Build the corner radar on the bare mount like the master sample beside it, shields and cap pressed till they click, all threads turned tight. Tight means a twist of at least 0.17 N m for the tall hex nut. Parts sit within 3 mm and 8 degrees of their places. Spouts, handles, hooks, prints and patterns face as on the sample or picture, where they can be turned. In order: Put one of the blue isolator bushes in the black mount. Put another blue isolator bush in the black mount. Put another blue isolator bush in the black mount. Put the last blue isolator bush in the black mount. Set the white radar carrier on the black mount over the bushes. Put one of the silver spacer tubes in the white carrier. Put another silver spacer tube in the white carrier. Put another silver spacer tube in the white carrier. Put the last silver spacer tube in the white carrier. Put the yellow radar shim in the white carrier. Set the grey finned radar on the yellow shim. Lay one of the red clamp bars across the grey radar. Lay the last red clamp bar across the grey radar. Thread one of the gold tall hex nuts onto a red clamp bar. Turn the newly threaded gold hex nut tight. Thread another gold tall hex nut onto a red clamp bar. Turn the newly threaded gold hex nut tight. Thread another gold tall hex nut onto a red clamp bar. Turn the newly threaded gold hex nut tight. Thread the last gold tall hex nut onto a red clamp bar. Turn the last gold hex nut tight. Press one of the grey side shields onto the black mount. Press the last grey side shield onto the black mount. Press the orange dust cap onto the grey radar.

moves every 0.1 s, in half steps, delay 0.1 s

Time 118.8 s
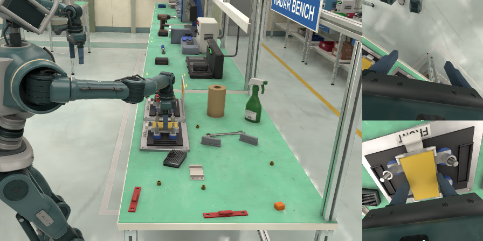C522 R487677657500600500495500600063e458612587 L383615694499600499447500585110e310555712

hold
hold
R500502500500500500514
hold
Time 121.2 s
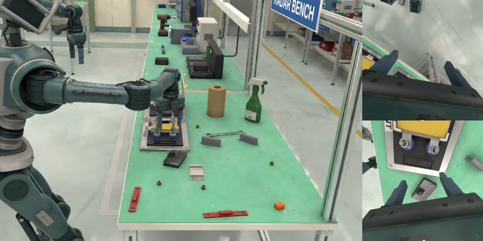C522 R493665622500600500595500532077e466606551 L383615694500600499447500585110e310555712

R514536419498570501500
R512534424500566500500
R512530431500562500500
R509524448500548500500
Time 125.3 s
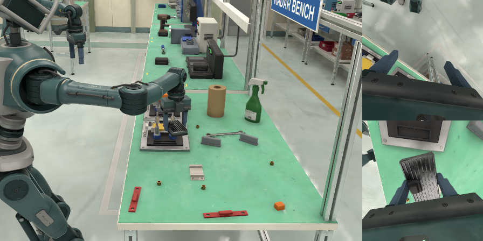C522 R497657610500600500589500546064e465602541 L383615694499600500447500585110e310555712

R479498595500438500500
R477498600502434499500
R476498603502432499500
R478498602500432500500
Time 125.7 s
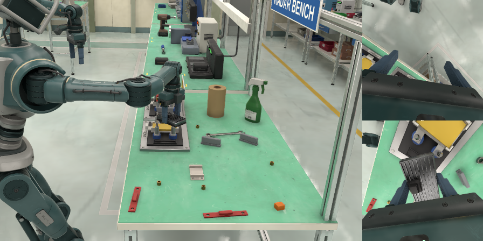C522 R492657631500600500557500582064e466602560 L383615694499600500447500585110e310554712

R478498602500434500500
R479498595500438500500
R483502578502448499500
R486510561502456499500
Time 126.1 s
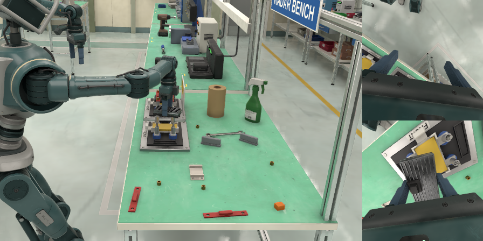C522 R488657651500600500516500599064e462602580 L383615695499600500447500585110e310554712

R491518539500466500500
R497524517500476500500
R500520504500486500500
R500510500500494500500
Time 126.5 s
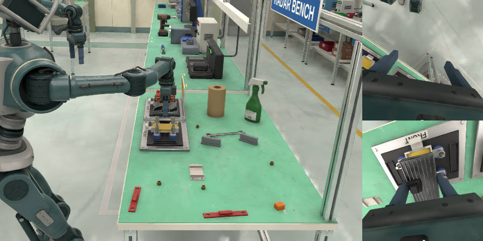C522 R487661656499600500497500600064e460604585 L383615694499600500447500585110e310555712

hold
hold
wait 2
R500506500
R500518500500498500500
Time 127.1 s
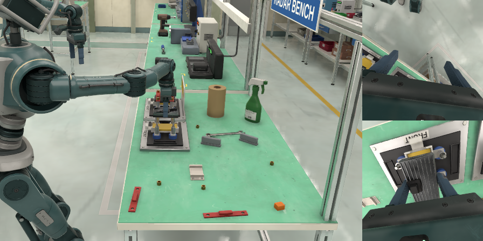C522 R486662656499600500496500600064e460605586 L383615694499600499447500585110e310555712

R498536501
R498546501
R498544501
R500534500
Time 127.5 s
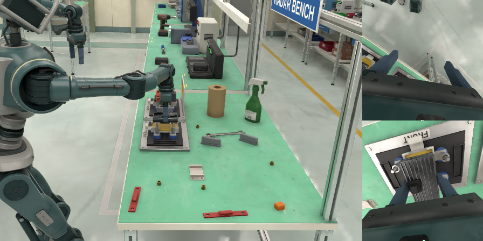C522 R486670657499600500495500600064e459609586 L383615694499600499447500585110e310555712

R500522500
R500514500
R498506501
hold
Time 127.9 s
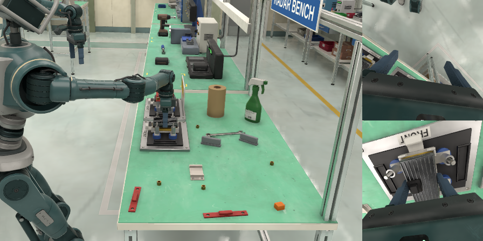C522 R486675657500600500495500600064e459611587 L383615694499600499447500585110e310555712

R500498500
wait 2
R500502500
R500506500
hold
